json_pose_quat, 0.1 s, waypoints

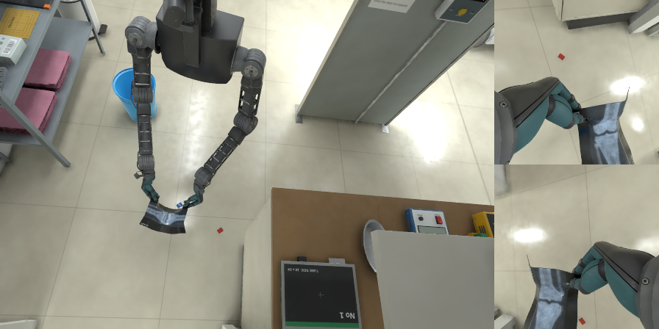R 556 -90 333, 59 66 -47, 0 -58 -81, 0, tips 15 40 124, 21 50 126, 4 49 125, -13 47 122. L 547 85 333, 59 -66 -48, 1 -58 81, 0, tips 16 -40 124, 22 -50 125, 5 -51 126, -12 -48 122. Base. Camera 975 282 1910, -43 4 -90, -21 97 15
{"right": {"position": [0.556, -0.090, 0.333], "rotation": [0.434, -0.846, 0.141, -0.275], "gripper": 0.000, "thumb": [0.015, 0.040, 0.124], "index": [0.021, 0.050, 0.126], "middle": [0.004, 0.049, 0.125], "ring": [-0.013, 0.047, 0.122]}, "left": {"position": [0.547, 0.085, 0.333], "rotation": [0.434, 0.847, 0.145, 0.272], "gripper": 0.000, "thumb": [0.016, -0.040, 0.124], "index": [0.022, -0.050, 0.125], "middle": [0.005, -0.051, 0.126], "ring": [-0.012, -0.048, 0.122]}, "base": [0.000, 0.000, 0.000]}

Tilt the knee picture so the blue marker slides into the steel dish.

{"right": {"position": [0.556, -0.090, 0.303], "thumb": [0.017, 0.064, 0.112], "index": [0.019, 0.032, 0.117], "middle": [0.005, 0.042, 0.121], "ring": [-0.013, 0.046, 0.121]}, "left": {"position": [0.547, 0.085, 0.302], "rotation": [0.434, 0.848, 0.141, 0.270], "thumb": [0.020, -0.067, 0.111], "index": [0.019, -0.030, 0.115], "middle": [0.005, -0.043, 0.122], "ring": [-0.012, -0.046, 0.120]}}
